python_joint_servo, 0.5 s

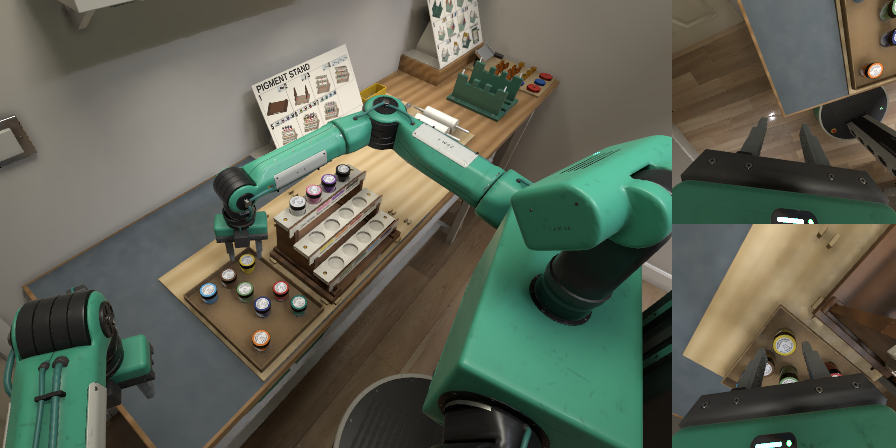R joints 95 17 -99 84 -85 83 -62, 630 -21 77, 0 0 -100, -79 -61 0, 52. L joints 112 63 -98 107 103 -98 3, 537 358 219, 0 0 -100, -66 -75 0, 48. Torso joints 542. Camera 217 407 832, 27 -62 -74, -87 -48 8
right.servo_j([1.654, 0.302, -1.727, 1.463, -1.480, 1.445, -1.083])
right.gripper.move(0.052)
left.servo_j([1.957, 1.097, -1.717, 1.867, 1.790, -1.710, 0.051])
left.gripper.move(0.048)
torso.move(0.542)

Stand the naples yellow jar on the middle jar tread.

right.servo_j([1.650, 0.303, -1.729, 1.464, -1.484, 1.440, -1.083])
